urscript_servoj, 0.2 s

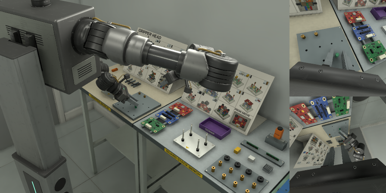R joints 53 80 -70 124 -42 12 55, 399 -310 1107, 19 68 -71, -97 26 -1, 21. L joints 62 2 -124 95 -3 -55 -81, 430 -113 910, 50 -50 -71, -70 -71 0, 25. Torso joints 927. Base. Camera -597 -878 1774, 69 47 -54, 56 -83 -1
servoj([0.9253, 1.4024, -1.2248, 2.1584, -0.7363, 0.2099, 0.9621]) # right
rq_move(206) # right
servoj([1.0793, 0.0326, -2.1558, 1.6570, -0.0563, -0.9513, -1.4177]) # left
rq_move(197) # left
set_torso([0.927])
set_base([0.000, 0.000, 0.0000])

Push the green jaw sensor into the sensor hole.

servoj([1.0621, 0.0203, -2.1876, 1.6124, -0.0090, -0.9268, -1.4352]) # left
